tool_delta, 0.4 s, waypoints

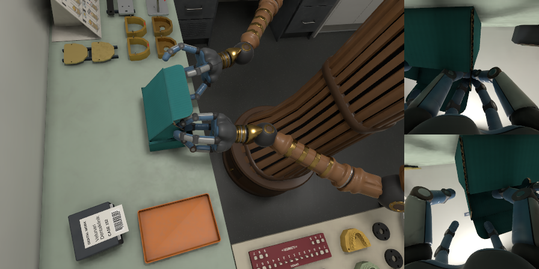R -17 652 493, -89 0 -46, 29 -77 -57, 109, tips 0 -63 179, 70 6 179, -2 65 179, -64 0 179. L 8 662 292, -100 -3 -4, 0 72 -70, 2, tips 0 11 177, 12 0 177, 2 -11 178, -10 0 177. Base. Camera 1624, 11 91 40, 99 -12 0

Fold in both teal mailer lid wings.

R484490464507522495499t500500500i514477496m501498500r500500500 L503502502500501500498t502478485i464504470m493538469r531491476 B500500499
